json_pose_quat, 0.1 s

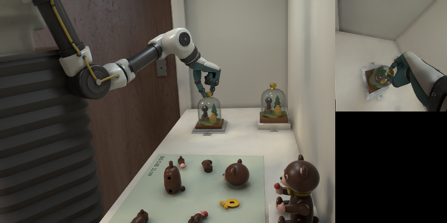R 511 -268 126, 5 -3 -100, 98 -18 5, 5, tips 14 33 123, 15 62 125, 6 45 63, -10 43 56, -22 41 51. Base. Camera -344 -1028 371, 64 73 -25, 73 -67 -9
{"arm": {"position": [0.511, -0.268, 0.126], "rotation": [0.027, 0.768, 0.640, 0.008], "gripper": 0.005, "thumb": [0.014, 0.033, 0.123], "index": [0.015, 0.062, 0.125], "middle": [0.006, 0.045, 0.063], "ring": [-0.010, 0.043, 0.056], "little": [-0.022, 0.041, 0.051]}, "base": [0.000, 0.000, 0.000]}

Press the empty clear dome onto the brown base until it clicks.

{"arm": {"position": [0.508, -0.267, 0.111], "rotation": [0.019, 0.768, 0.640, 0.002], "gripper": 0.000, "thumb": [0.019, 0.065, 0.109], "index": [0.022, 0.028, 0.108], "ring": [-0.011, 0.043, 0.056], "little": [-0.021, 0.041, 0.051]}}
